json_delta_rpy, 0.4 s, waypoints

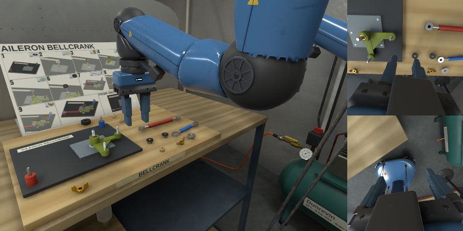R 417 -196 132, 0 0 -100, 0 -100 0, 94. L 398 324 97, 0 1 -100, 20 -98 -1, 37. Camera -108 415 308, 87 -33 -37, -35 -94 2

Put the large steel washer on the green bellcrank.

{"right": {"position": {"x": 0.2, "y": 0.6, "z": 0.1}}, "left": {"position": {"x": -12.7, "y": -154.9, "z": -27.7}, "rotation": {"roll": -0.3, "pitch": -0.1, "yaw": -26.2}}}
